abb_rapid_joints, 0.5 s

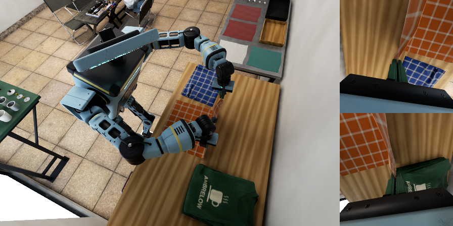R joints 118 24 -92 71 88 -86 -43, 632 -155 996, 14 -1 -99, 99 1 14, 2. L joints 120 26 -94 71 90 -84 -45, 635 175 1002, 15 -1 -99, -99 0 -15, 2. Torso joints 434. Base. Camera 619 -490 1852, -24 45 -86, 92 38 -5
T_ROB_R: MoveAbsJ [118.3,23.7,-92.2,70.9,87.8,-85.9,-43.2], vmax, fine, tool0;
T_ROB_R: g_MoveTo 1.8;
T_ROB_L: MoveAbsJ [120.2,26.1,-94.3,71.1,90.4,-84.3,-44.8], vmax, fine, tool0;
T_ROB_L: g_MoveTo 1.9;
Set_torso [433.9];
Set_base [0.0,0.0,0.0];

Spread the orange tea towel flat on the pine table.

T_ROB_R: MoveAbsJ [116.5,31.4,-94.2,89.4,84.5,-82.5,-31.8], vmax, fine, tool0;
T_ROB_R: g_MoveTo 0.0;
T_ROB_L: MoveAbsJ [117.8,33.7,-95.4,89.4,85.9,-81.2,-33.6], vmax, fine, tool0;
T_ROB_L: g_MoveTo 0.8;
Set_torso [435.0];
Set_base [-0.1,0.0,0.0];
